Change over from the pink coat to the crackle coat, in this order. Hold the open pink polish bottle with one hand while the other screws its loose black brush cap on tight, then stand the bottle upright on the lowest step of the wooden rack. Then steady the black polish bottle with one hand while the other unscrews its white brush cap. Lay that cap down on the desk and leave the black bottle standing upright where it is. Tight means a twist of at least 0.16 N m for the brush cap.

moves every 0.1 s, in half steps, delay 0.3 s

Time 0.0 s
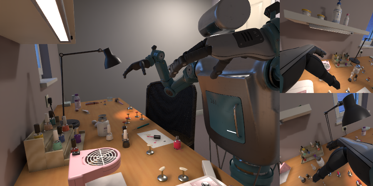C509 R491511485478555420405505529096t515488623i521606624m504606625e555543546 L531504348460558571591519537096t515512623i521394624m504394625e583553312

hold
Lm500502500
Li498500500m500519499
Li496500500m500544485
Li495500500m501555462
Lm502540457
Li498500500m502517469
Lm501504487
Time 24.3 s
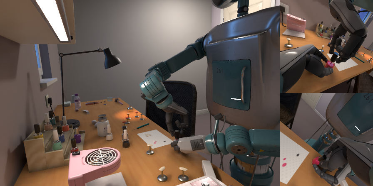C509 R533566409500600500591500541012t515527624i516566625m506543574e524508463 L533577407476547585596500527011t515471624i515435625m506455563e634547344

R500502500
hold
hold
Rt500503500i500498500
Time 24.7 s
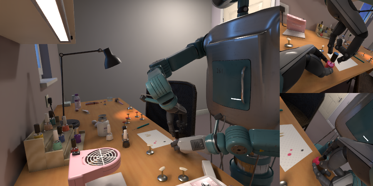C509 R533565409500600500579500561012t515527624i516566625m506543574e524505458 L533577407476547585596500527011t515471624i515435625m506455563e634547344

Rt500505500i500496500
R502500499500502500500
R500500497500506500500t500504500i500496500
R499500498500508500500t500504500i500496500
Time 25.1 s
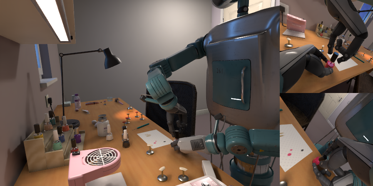C509 R533566409500600500580500561011t515528624i516566625m506543574e524506458 L533577407476547585596500527011t515471624i515435625m506455563e634547344

R500500500500516500500t500504500i500496500
R500500500500538500500t500501499i500498499e492502525
R500500500500562500500t501507498i501493498m500500499
R498500501500580500500t501512496i502488496m500500497
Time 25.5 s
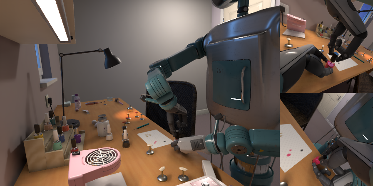C509 R533566409500600500582500558004t515533624i516562626m506544574e524506459 L533577407476547585596500527011t515471624i515435625m506455563e634547344

R500500500500592500500t502515495i502486495
R499500498499598498500t502516495i502486495m500500497e493520590
R499498498499600498500t503516495m500500497
R498498501499600498500m500500497
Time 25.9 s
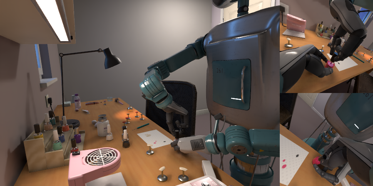C509 R533566409499600500598501520002t515534624i516559625m506544573e522508467 L533577407476547585596500526011t515471624i515435625m506455563e634547344

R498500501499600498500m500500497
R500500500499600498500
R500500500500600500500m500500497
R501500502499600498500
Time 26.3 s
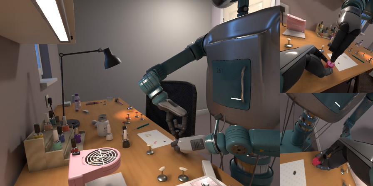C509 R533566408499600500587501450001t514535624i516559625m506544569e522512487 L533577407477547585596500526011t514472624i515436625m506455563e634547344

R503500500499600498500m500500497
R502500499499600498500
R500500497499600498500 Lt503478493m500500499
R499502498500600500500t504515495m500501498
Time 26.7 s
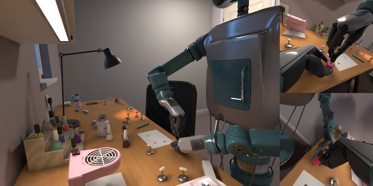C509 R532566409499600501531501405001t514535624i516559625m507544566e525515502 L533577407477547585596500526011t514472624i515436625m506455563e634547344

R498502501500600500500
R498502501500602500500
R500502500500600500500e544554425
R502502499501586502500
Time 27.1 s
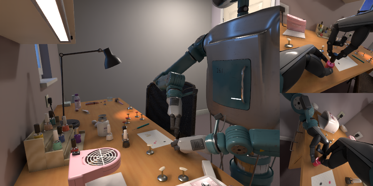C509 R533566409500600500460500408002t514535624i516559625m507544564e534526503 L533577407476547585596500526011t514472624i515436625m506455562e634547344

R500502500503566500500
R500502500503538500500
hold
hold
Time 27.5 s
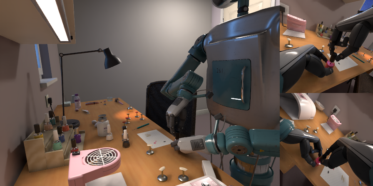C509 R533566409500600499411499455002t514535624i516559625m507545563e543537491 L533577407476547585596500527011t515472624i515436625m506455562e634547344

hold
Rt502508498i501493498
Rt499500500i500499500
R500502500500496500500t500499500i500501500
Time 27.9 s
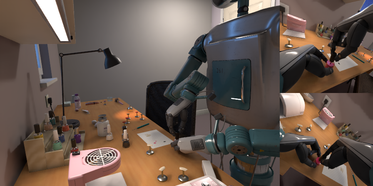C509 R533566409499600500405499470002t514535624i516559625m507545563e546539486 L533577407476547585596500527011t515472624i515436625m506455562e634547344

R500502500500490500500t501499500i500502500
R500502500500478500500t501499500i500502500
R499500498500462500500t501498500i500503500
R499500498500434500500t502495500i500504500m500499504e463466555
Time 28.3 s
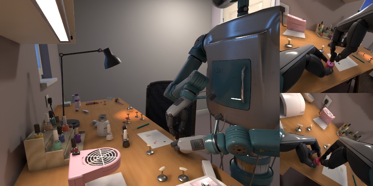C509 R533566409499600500405499469004t513533624i516560625m507545563e545539486 L533577407476547585596500527011t515472624i515436625m506455562e634547344

R499500498500408500500t502495500
R500500500500398500500t502496500m500499508
R500498500500396500500m500500505
R500500500502396499500t500501500i499501500m500501504
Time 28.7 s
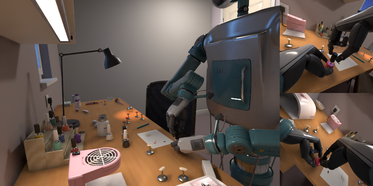C509 R533566408499600500418500443009t514530624i516564625m507545563e541536493 L533577407477547585596500526011t515472624i515436625m506455562e634547344

R500500500500396497500t500501500m500500502
R499498498499396498500m499500502
R499498498499396498500m499500502
R499498498499396498500m500500502
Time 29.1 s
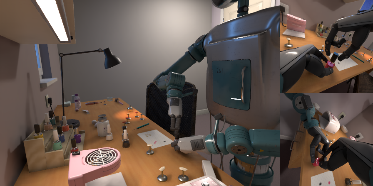C509 R533566409499600501480501402013t515526624i515566625m507544570e531522504 L533577407476547585596500527011t515472624i515436625m506455562e634547344

R499500498499394498500m500500502
R502500499500394500500
R504498499500394500500
R503500500500394500500
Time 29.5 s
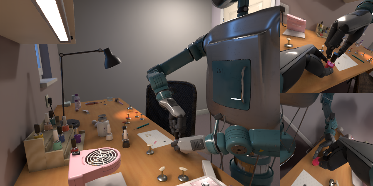C509 R532566409499600500553501415013t515527624i515567625m506544573e523512498 L533577407476547585596500527011t515472624i515436625m506455562e634547344

R500500500501396502500
R500500500501396502500
R503502500501398502500e512474410
R500500500501412502500
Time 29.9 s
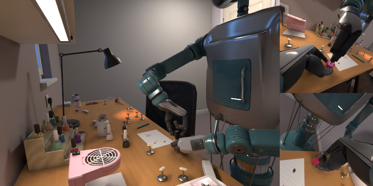C509 R533566409500600500597500477013t515527624i515567625m506544574e521510479 L533577407476547585596500527011t515472624i515436625m506455562e634547344

R500500500501432502500
R500502500500462500500
hold
hold
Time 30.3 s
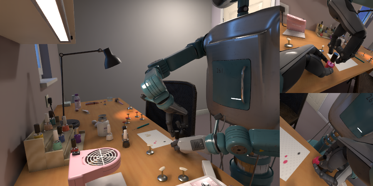C509 R533566409500600500589500546013t515527624i515567625m506544574e523505461 L533577407476547585596500527011t515472624i515436625m506455562e634547344

hold
Rt500505500i501495500
hold
R500500500500502500500t499505500i500495500
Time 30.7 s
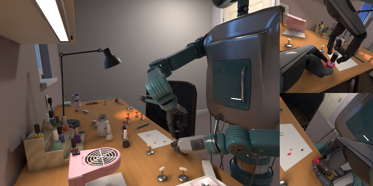C509 R533566409500600500580500561013t515527624i515567625m506544574e524504458 L533577407476547585596500527011t515472624i515436625m506455562e634547344

R500500500500506500500t499505500i500495500
R500500500500514500500t500504500i499500500
R500500500500524500500t500502500i500501500
R500500500500544500500t501505498i501492498m500500499
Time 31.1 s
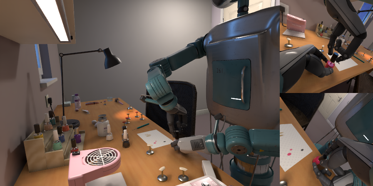C509 R533566409500600500580500560006t515532624i516563626m506544574e524504458 L533577407476547585596500527011t515472624i515436625m506455562e634547344

R500500500500566500500t501511496i502485495m500500497e486510551
R500500500500588500500t502516494i503482494
R498500501500602500500i503485494m500500497
R498500501499608498500t503517494m500500497e494520603
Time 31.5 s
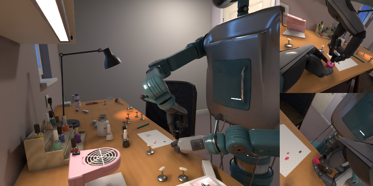C509 R533566409500600500590500543003t515534624i515561626m506544574e523506462 L533577407476547585596500527011t515472624i515436625m506455562e634547344

R500498500499610498500m500500497
R500500500500612500500m500500497
R500500500498612501500
R500500500497612500500t505516495m500500497e524522583
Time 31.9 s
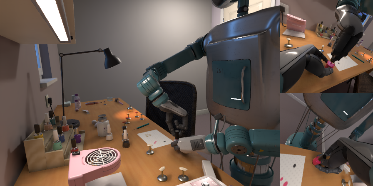C509 R533566409499600501597501475001t514535624i517559625m506544570e521509479 L533577407476547585596500526011t515472624i515436625m506455562e634547344

R503500500496610498500e545554564
R503500500497608500500m500500497e555570542
R500500500500608500500
R499500498500608500500m500501498
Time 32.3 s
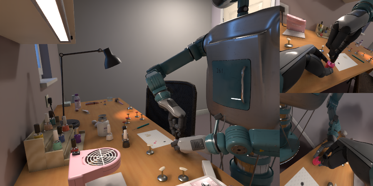C509 R532566409499600501547502412001t513535624i517559625m506544567e523513499 L533577407477547585596500526011t515472624i515436625m506455562e634547344

R500500497498610501500
R502500499498612501500
R502502499498612501500
R500502500500598503500t506516494i501486495m500500499
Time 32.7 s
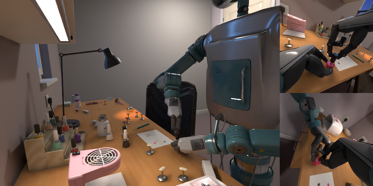C509 R532566409500600501471501404001t513535624i517559625m506544564e534526504 L533577407476547585596500526011t515472624i515436625m506455562e634547344

R502500499501576502500
R500500500501546502500
hold
hold
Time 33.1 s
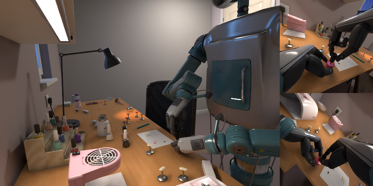C509 R532566409500600500412500452002t514535624i516559625m506545563e546539491 L533577407476547585596500527011t515472624i515436625m506455562e634547344

R500502497t504513496i502488496
R500502497500498500500t502505499i501495499
R500502497500496500500t500499500i500501500
R500502500500490500500t500499500i500501500
